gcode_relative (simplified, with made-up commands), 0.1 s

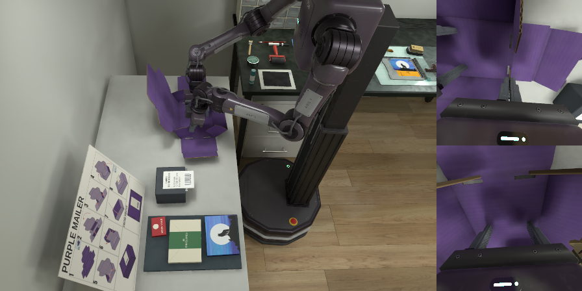R 480 -37 17, -4 24 -97, -98 -18 0, 77. L 494 98 71, 23 4 -97, -17 99 0, 2. Base. Camera 394 1022 1157, -1 -61 -79, -100 -5 5

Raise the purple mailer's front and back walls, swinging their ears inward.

T1 G91 G1 X0.0 Y0.0 Z0.0 A0.0 B0.0 C0.0 S78.2
T2 G91 G1 X-5.3 Y-0.6 Z-5.8 A0.1 B-0.8 C-0.1 S0.0
